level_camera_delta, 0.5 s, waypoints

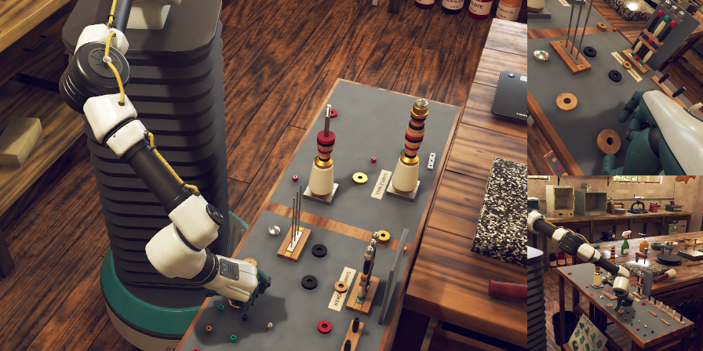R -40 1011 768, -1 98 17, 100 0 6, 30, tips 16 16 107, 16 78 107, 6 43 74, -10 40 66, -22 39 59. Base. Camera 1895, 1 67 74, 100 -1 0

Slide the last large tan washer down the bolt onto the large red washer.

R502526499t500500500i500500500m500500500r500500500l501500499
